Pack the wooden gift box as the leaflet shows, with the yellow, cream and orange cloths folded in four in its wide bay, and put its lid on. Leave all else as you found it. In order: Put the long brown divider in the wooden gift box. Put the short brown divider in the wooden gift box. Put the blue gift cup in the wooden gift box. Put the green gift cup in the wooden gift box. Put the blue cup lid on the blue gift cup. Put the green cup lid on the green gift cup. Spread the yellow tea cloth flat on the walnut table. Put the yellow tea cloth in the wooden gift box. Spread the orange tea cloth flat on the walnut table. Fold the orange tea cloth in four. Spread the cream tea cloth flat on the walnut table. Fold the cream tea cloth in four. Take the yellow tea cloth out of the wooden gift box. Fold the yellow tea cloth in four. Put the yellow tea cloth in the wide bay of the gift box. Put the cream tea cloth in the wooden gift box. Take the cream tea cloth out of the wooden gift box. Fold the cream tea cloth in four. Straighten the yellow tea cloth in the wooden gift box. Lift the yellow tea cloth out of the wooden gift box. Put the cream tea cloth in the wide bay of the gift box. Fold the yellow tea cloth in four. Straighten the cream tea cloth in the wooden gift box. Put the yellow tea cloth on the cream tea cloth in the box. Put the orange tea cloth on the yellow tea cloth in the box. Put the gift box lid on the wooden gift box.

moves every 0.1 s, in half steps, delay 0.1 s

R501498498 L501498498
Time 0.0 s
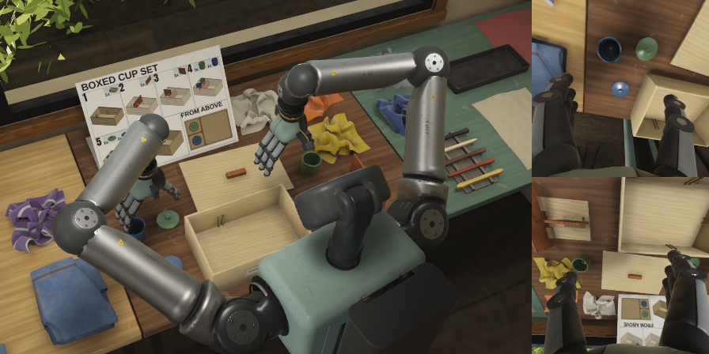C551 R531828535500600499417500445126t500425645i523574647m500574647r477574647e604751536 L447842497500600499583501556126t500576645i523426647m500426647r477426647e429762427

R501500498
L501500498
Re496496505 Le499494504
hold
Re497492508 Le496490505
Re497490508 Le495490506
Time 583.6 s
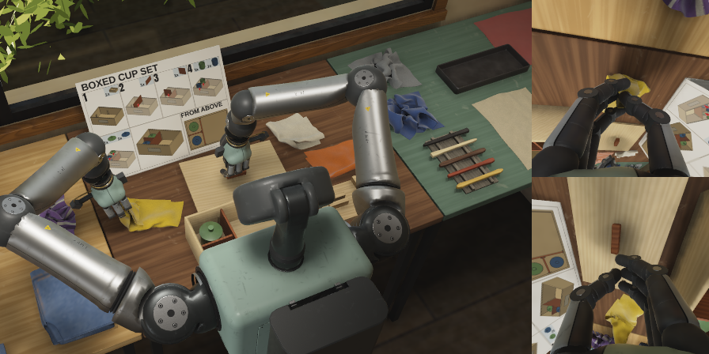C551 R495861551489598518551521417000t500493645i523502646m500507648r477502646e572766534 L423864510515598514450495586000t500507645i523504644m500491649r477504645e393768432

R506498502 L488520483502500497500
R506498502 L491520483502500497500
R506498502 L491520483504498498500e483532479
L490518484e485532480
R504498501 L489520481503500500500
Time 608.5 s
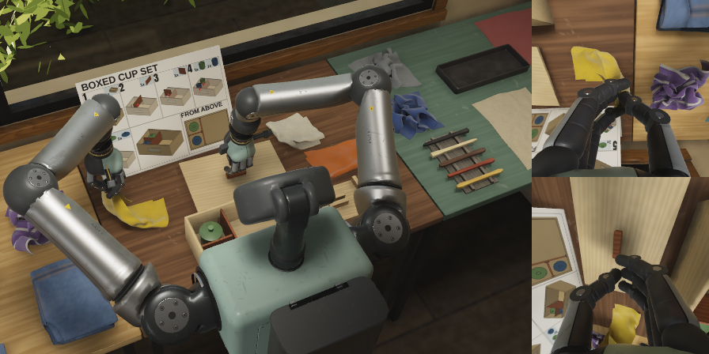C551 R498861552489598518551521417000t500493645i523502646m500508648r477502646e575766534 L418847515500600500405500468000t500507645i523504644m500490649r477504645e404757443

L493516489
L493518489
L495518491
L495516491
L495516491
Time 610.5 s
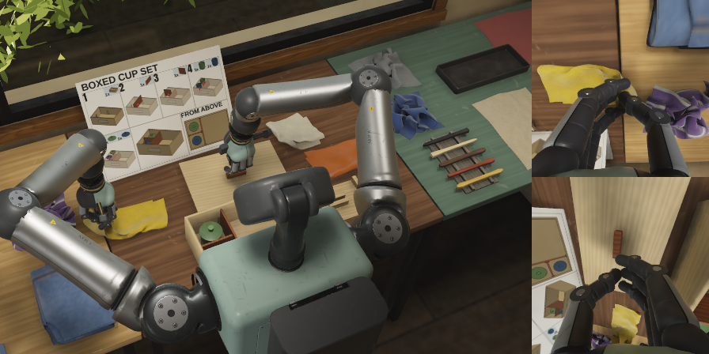C551 R498861552489598518551521417000t500493645i523502646m500508648r477502646e575766534 L413866503500600500405500468000t500507645i523504644m500490649r477504645e396767436

L501516486
L501516486
L501514486
L501514486
L501514486
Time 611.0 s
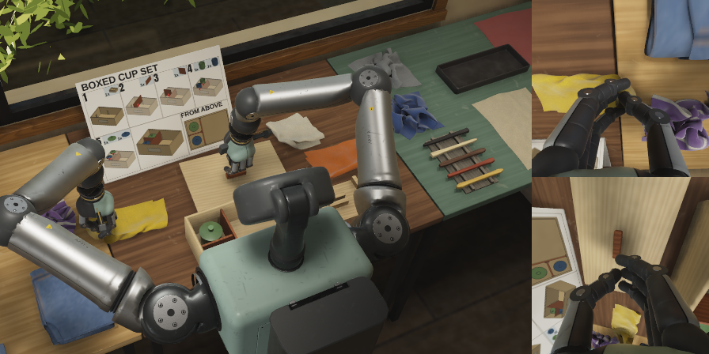C551 R498861552489598518551521417000t500493645i523502646m500508648r477502646e575766534 L412871500500600500405500468000t500507645i523504644m500490649r477504645e394769434

L500514484
L501514486
L501514486
L501514486
L503514487
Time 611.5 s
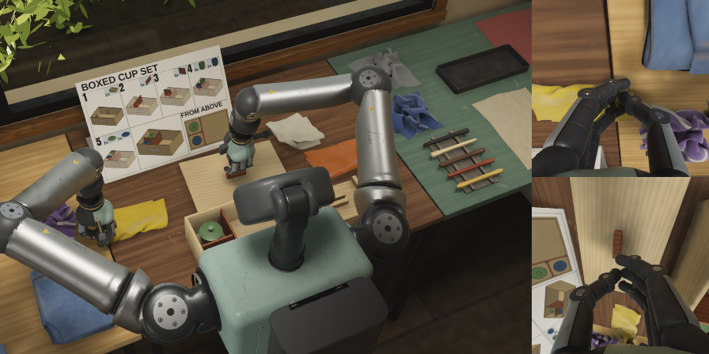C551 R498861552489598518551521417000t500493645i523502646m500508648r477502646e575766534 L412875496500600500405500468000t500507645i523504644m500490649r477504645e392772431

L504512488
L503508490e496516499
L502506491e494518498
L501504493e497512500
L501502496
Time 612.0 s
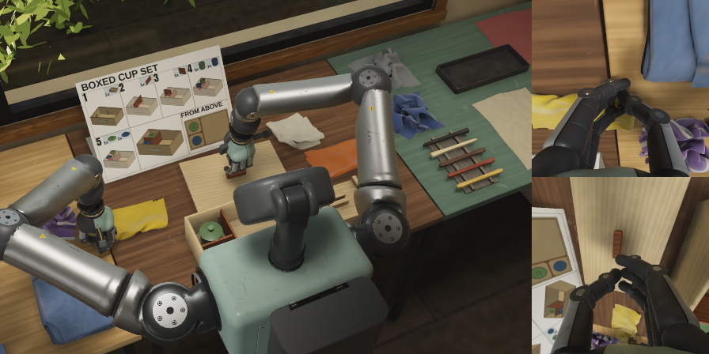C551 R498861552489598518551521417000t500493645i523502646m500508648r477502646e575766534 L412878494500600500405500468000t500507645i523504644m500490649r477504645e391775430

L502502497
hold
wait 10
Lt500495497i500496501m500508496r500496501
Lt500505499i500486502m500499497r500486502
Lt500513500i500479502m500492498r500483501
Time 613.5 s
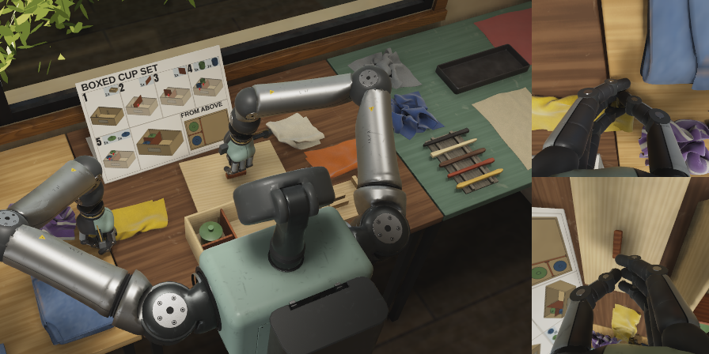C551 R498861552489598518551521417000t500493645i523502646m500508648r477502646e575766534 L412879493500600500405500468000t500507645i523503645m500490649r477503645e390775430

Lt500514500m500491498r500483501
Lt500512501i500487501m500491500r500485501
Lm500495500
Lt500503500m500498500r500495500
Lt500501500r500498500
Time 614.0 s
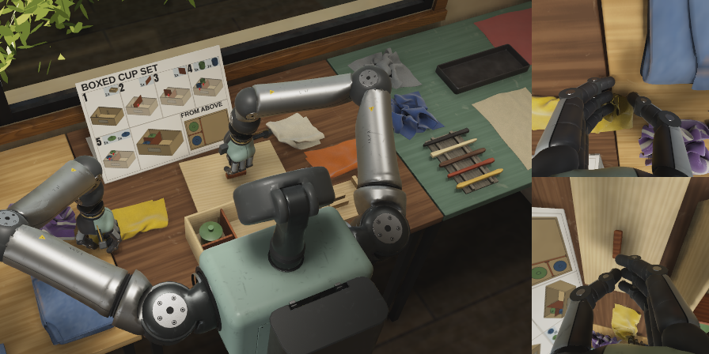C551 R498861552489598518551521417000t500493645i523502646m500508648r477502646e575766534 L412879493500600500405500468022t500520645i523482647m500481647r477482647e390775430

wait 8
L501494496
L502490494
L503484492
L502482491
L500480490
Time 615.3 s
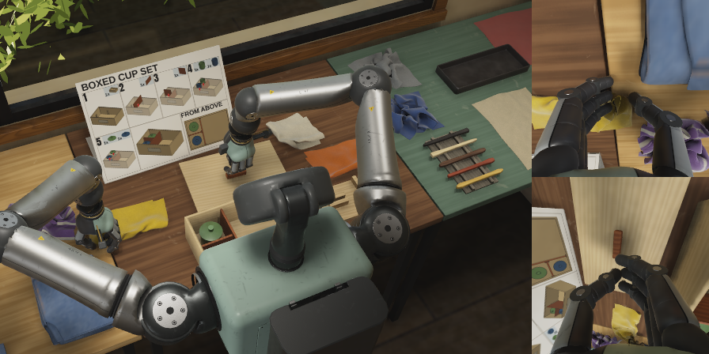C551 R498861552489598518551521417000t500493645i523502646m500508648r477502646e575766534 L412876492500600500405500468022t500521645i523481647m500481647r477481646e390774428

L500480490500502500500
L501482493500506500500
L499484494500508500500
L501486496499508502500
L500490497499508502500
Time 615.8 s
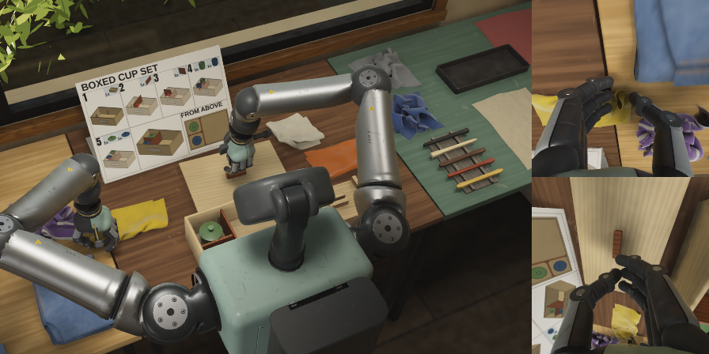C551 R498861552489598518551521417000t500493645i523502646m500508648r477502646e575766534 L412872490500600500404500472022t500521645i523481647m500481647r477481646e390772425

L500492497500510500500
L498490496500510500500
L500490497500510500500
L498490499500510500500
L498490499500508500500
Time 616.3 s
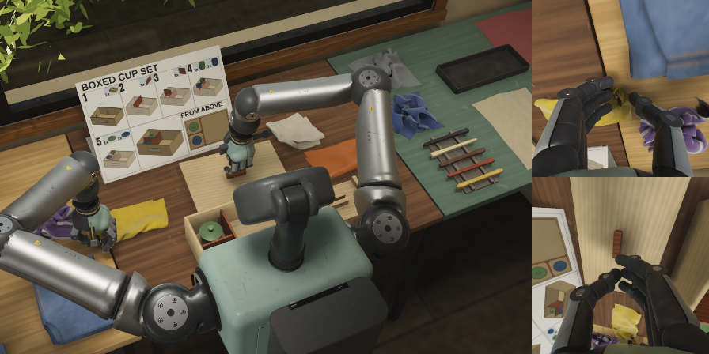C551 R498861552489598518551521417000t500493645i523502646m500508648r477502646e575766534 L411870490500600500402500481022t500521645i523481647m500481647r477481646e390771424

L500490497500510500500
L500490497500510500500
L500490497500510500500
L500490497500510500500
L500490497500510500500
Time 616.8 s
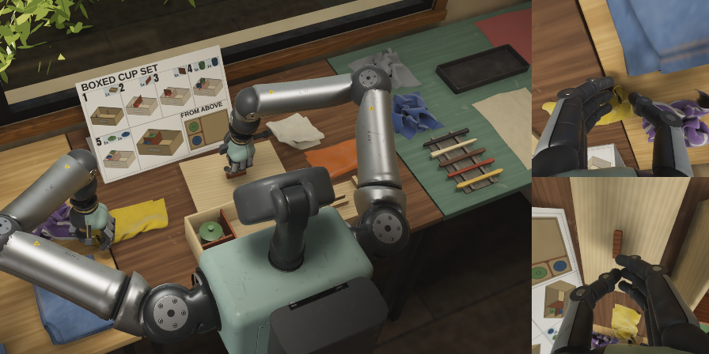C551 R498861552489598518551521417000t500493645i523502646m500508648r477502646e575766534 L411868490500600500400500491022t500521645i523481647m500481647r477481646e390770423

L498490499500510500500
L498490499500508500500
L500490497500508500500
L500490497500510500500
L500492497499510502500
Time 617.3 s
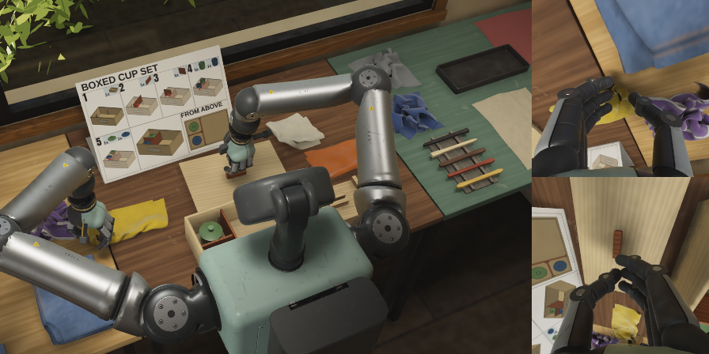C551 R498861552489598518551521417000t500493645i523502646m500508648r477502646e575766534 L410865489500600500400500500022t500521645i523481647m500481647r477481646e390769422

L500492497499510502500
L500490497500510500500
L500492497502508501500
L500494497502506501500e503492502
L500494497500504500500
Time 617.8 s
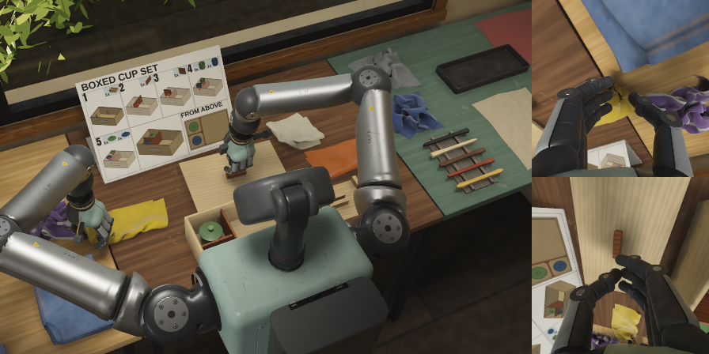C551 R498861552489598518551521417000t500493645i523502646m500508648r477502646e575766534 L409864489500600500400500508022t500521645i523481647m500481647r477481646e390769422

L501494498500504500500
L501496498
hold
hold
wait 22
R501498498t500501499i500501500m500497499r500501500 L503498500500502500500t500502500i500498500m500498500r500498500
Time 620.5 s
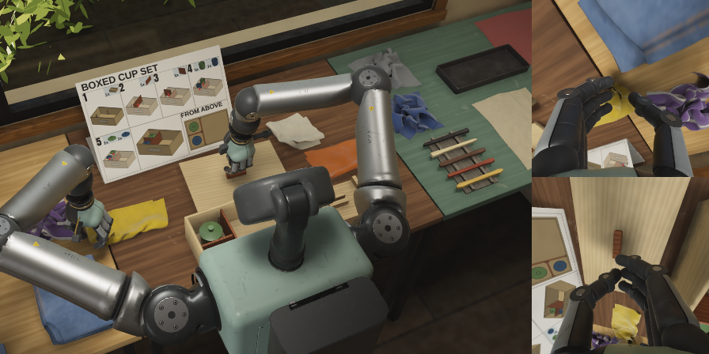C551 R498861552489598518551521417000t500493645i523502646m500508648r477502646e575766534 L409863489500600500401500511022t500521645i523481647m500481647r477481646e390767421

R498498496t500496499i500506500m500503499r500506500 L502498501500506500500
R494500495498502499500t500487500i500515500m500511499r500515500 L503500502500510500500
R491500493t500482500i500518500m500513499r500518500 L503500502500512500500
R486500492498502499500i500516501m500514500r500516501 L503500502500514500500
R486500492498502499500i500510500 L503500502500516500500
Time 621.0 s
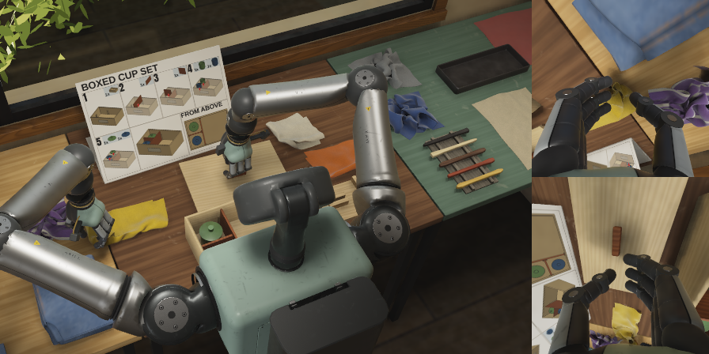C551 R495861551490598517550519416022t500479645i523518646m500519647r477518646e571766534 L409863490500600500402500520026t500523645i523479647m500479647r477479646e390767422

R486500489498502499500i500505500 L505500504500518500500
R485500490497502500500r500502500 L505500504500518500500
R485502490496504499500t500500501m500500499 L503500505500518500500
R485502490 L503500505500518500500
R485500490498502499500t500501500m500499500 L505498504500518500500
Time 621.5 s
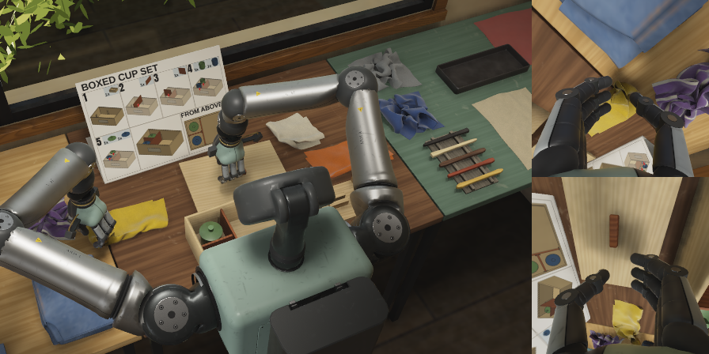C551 R490862549492599514548517414031t500475645i523523646m500523646r477523647e566767534 L410864491500600499407501537026t500523645i523479647m500479647r477479646e391767424

R485500490498502499500 L505498504500518500500
R485500490498504499500 L505498507500518500500
R486500492498504499500 L505500507500518500500
R485500490497502500500 L503500505500518500500
R485500490497502500500 L503500502500518500500
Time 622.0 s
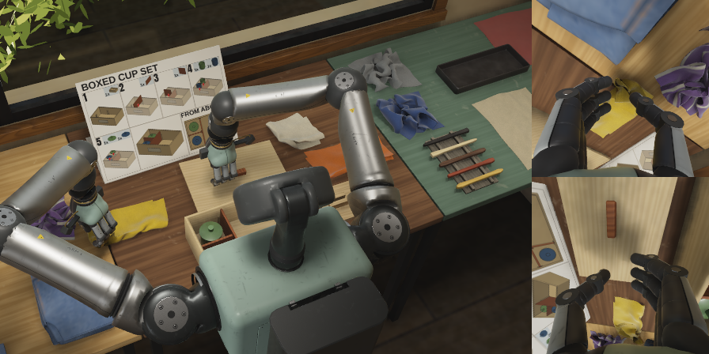C551 R486862547493599513546514412029t500476645i523523646m500523647r477523647e560767533 L410864493501600499415501552026t500523645i523479647m500479647r477479646e392767426

R486500489498502499500 L505500504502516501500e509492512
R486500489497502498500e473498492 L505500504502518501500
R486500492497504498500 L503498505500518500500
R485500493 L503498505500518500500
R485500490497502500500 L505500504499518502500
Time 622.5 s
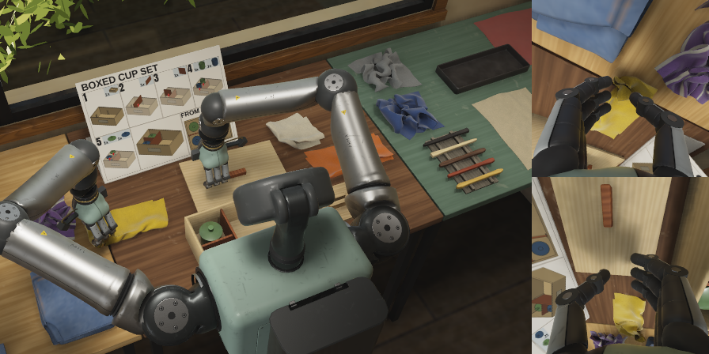C551 R481862544495599511544512411029t500476645i523523646m500523647r477523647e554767531 L411865494501600499425501566026t500523645i523479647m500479647r477479646e393765428

R486500489497502500500 L505500504499518502500
R486502492498504499500 L505498507500518500500
R486502492498502499500 L505498507500516500500
R485502490497502500500 L505500504500518500500
R486502492497502500500 L505500504500518500500
